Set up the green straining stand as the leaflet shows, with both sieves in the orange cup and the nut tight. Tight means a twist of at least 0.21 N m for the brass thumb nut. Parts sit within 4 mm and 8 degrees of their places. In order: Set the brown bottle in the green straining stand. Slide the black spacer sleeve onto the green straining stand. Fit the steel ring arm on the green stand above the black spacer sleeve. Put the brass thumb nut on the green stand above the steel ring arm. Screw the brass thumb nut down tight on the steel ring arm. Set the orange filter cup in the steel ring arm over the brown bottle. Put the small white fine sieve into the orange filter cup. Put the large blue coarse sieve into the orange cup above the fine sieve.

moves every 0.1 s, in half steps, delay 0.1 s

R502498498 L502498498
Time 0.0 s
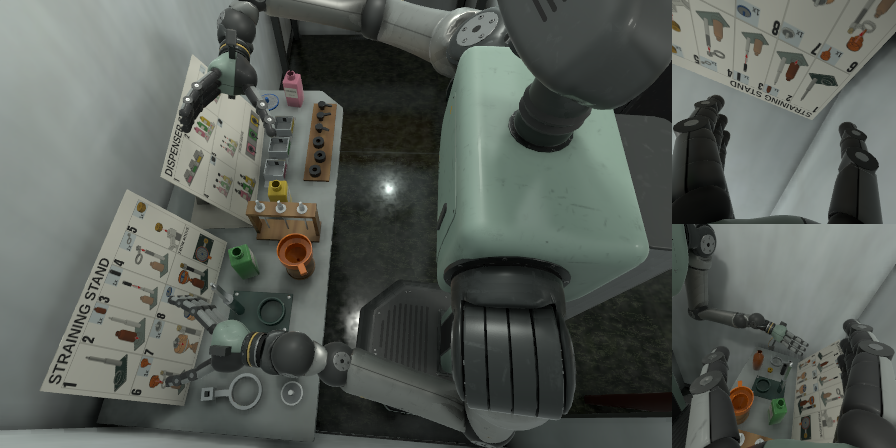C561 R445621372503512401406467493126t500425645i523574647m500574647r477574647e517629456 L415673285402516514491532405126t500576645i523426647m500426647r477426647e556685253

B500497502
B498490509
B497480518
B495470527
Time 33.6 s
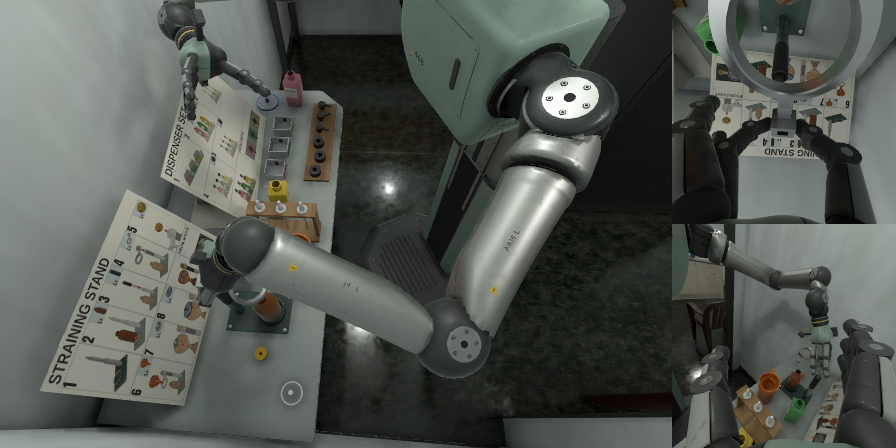C561 R441621389553512416422467446126t500425645i523574647m500574647r477574647e461629498 L426667315443582505492500400020t500519644i523422645m500481646r477422645e530621276

L501516518e491508509
L503516505
L504506499
hold
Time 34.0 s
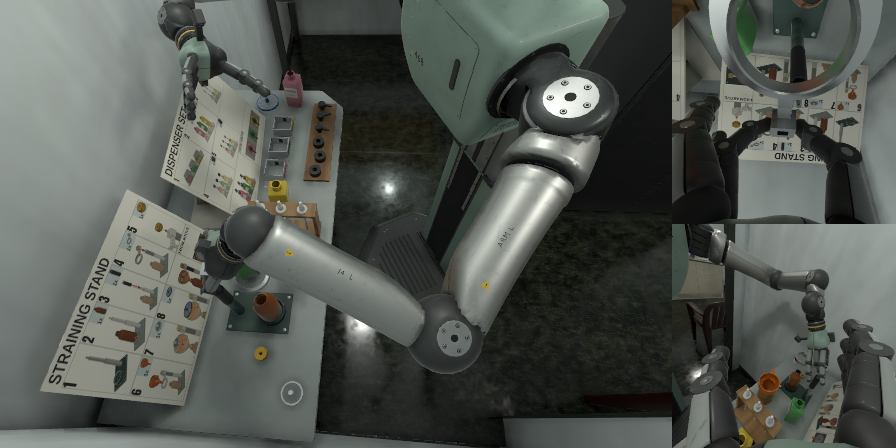C561 R441621389553512416422467446126t500425645i523574647m500574647r477574647e461629498 L426670321443582505491500400020t500519644i523422645m500481646r477422645e529621278

hold
hold
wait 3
L502500498
hold
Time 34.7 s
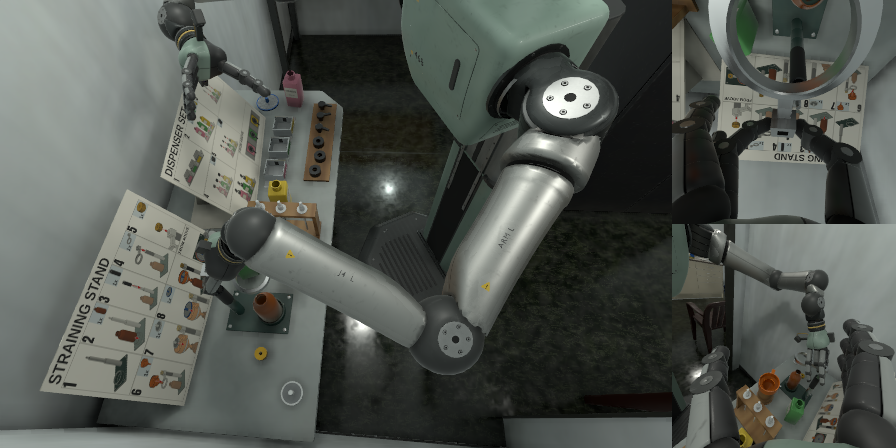C561 R441621389553512416422467446126t500425645i523574647m500574647r477574647e461629498 L426670320443582506491500400020t500519644i523422645m500481646r477422645e529622277

hold
hold
L502498498
L503498492500500498500
L501500490501500496500
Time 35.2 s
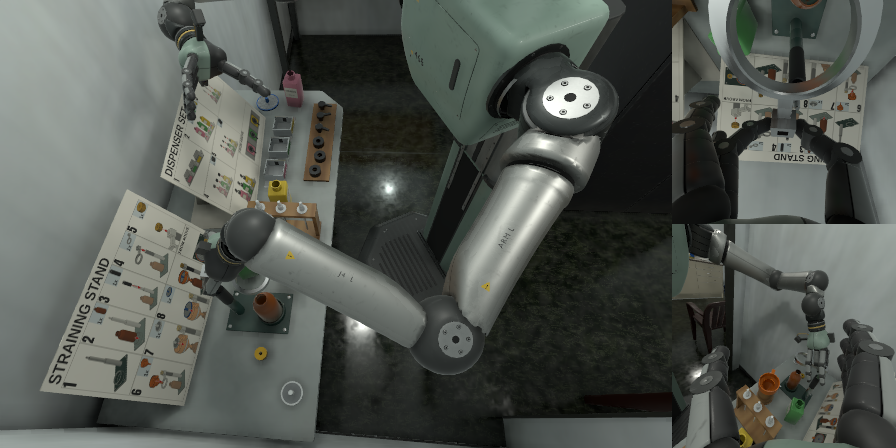C561 R441621389553512416422467446126t500425645i523574647m500574647r477574647e461629498 L426671320443582506491500400020t500519644i523422645m500481646r477422645e529622277

L501500490
L501502490500502498500
L504502488500500498500
L503502490501500496500
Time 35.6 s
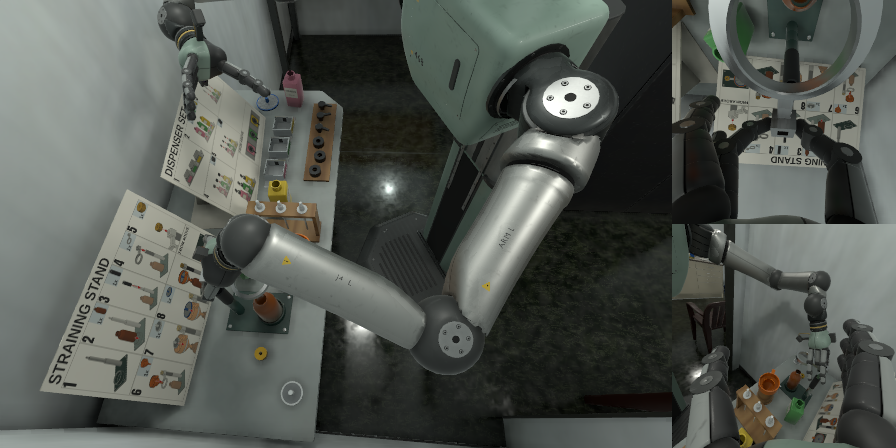C561 R441621389553512416422467446126t500425645i523574647m500574647r477574647e461629498 L426672317445583506490501400020t500519644i523422645m500481646r477422645e529621277

L501502490
L501502492
L503506494
L504508499
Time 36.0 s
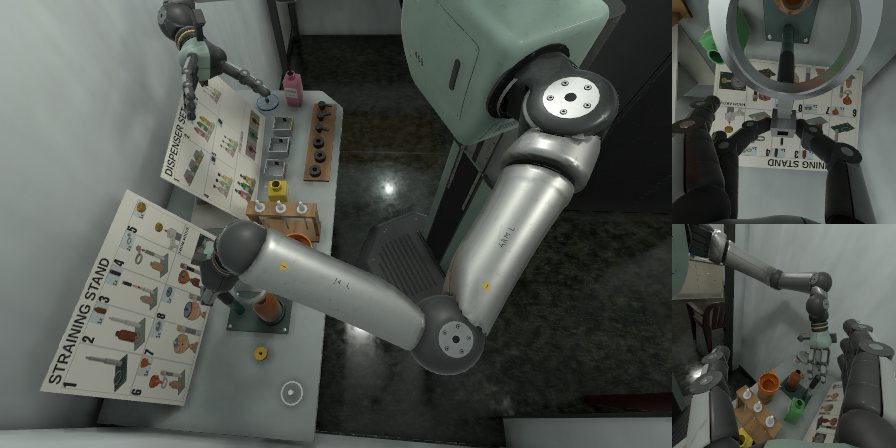C561 R441621389553512416422467446126t500425645i523574647m500574647r477574647e461629498 L425673316446584506490501400020t500519644i523422645m500481646r477422645e529621277

L504508499
L502508500
L502508500500500498500
L502510500
